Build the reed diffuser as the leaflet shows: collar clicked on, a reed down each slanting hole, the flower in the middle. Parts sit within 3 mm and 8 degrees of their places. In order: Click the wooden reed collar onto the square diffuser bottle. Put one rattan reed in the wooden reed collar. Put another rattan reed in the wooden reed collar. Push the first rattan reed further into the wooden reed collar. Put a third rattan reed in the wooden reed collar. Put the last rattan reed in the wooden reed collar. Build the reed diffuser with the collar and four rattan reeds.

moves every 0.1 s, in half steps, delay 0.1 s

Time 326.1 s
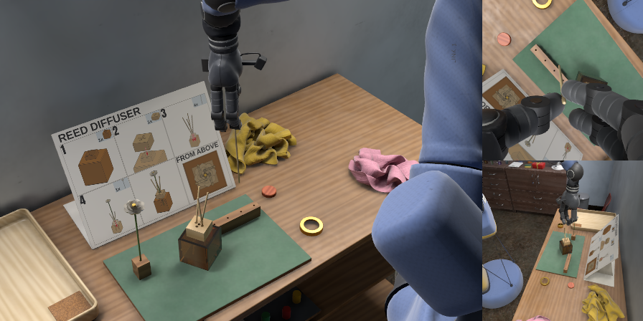C540 R498726552508600495481496402000t500491676i515508677m485517678e601620538

R442432454496510495500
R429446460496510495500
R420458464496512495500
R412466470495512494500
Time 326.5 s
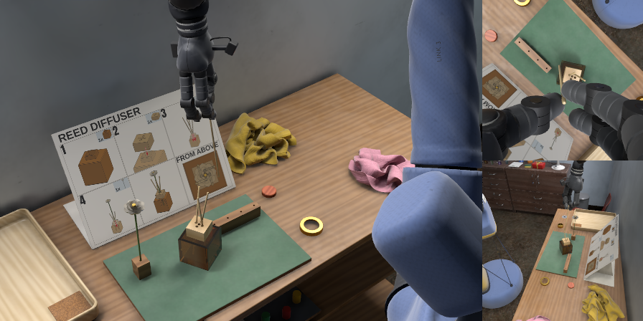C540 R481712542512599491472494404000t500491676i515508677m485517678e581609527

R412478474497512493500
R428502477498510495500
R453530479497508499500
R485562487498504501500
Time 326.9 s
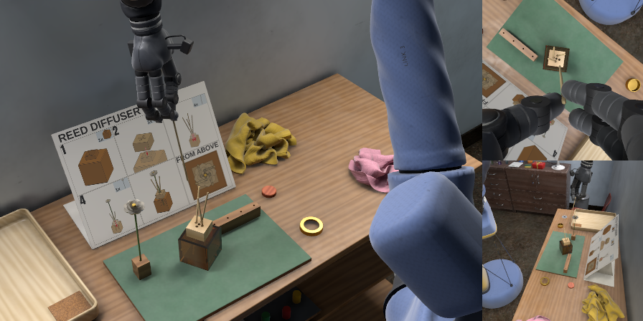C540 R466712537516598488465494406000t500491676i515508677m485517678e564607522

R507586492
R516590493
R516582491
R511560491
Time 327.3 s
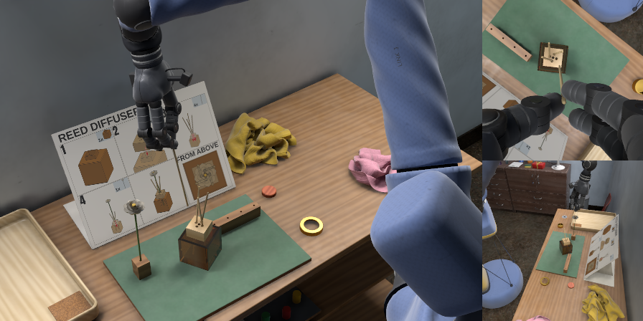C540 R466730536516598487464494407000t500491676i515508677m485517678e562616532

R507538492
R504516494
hold
hold
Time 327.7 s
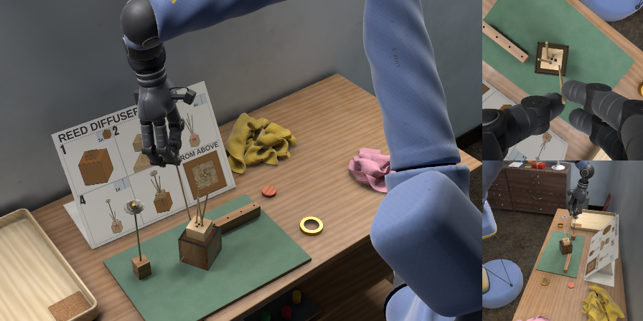C540 R467738535515598487464493407000t500491676i515508677m485517678e563621537

hold
hold
R513504501
R521512504
